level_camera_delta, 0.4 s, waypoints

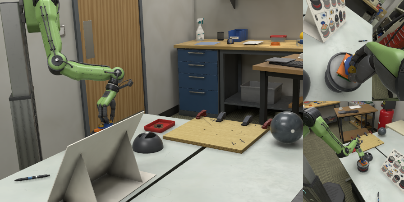R -230 562 1827, 3 100 -4, -59 -2 -81, 21, tips 13 27 124, 24 64 125, 6 63 124, -10 41 57. Base. Camera 1446, -1 25 97, 100 5 0

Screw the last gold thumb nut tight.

R500500498509407504510t501496500i500506500m500506501r500499507 B500500500
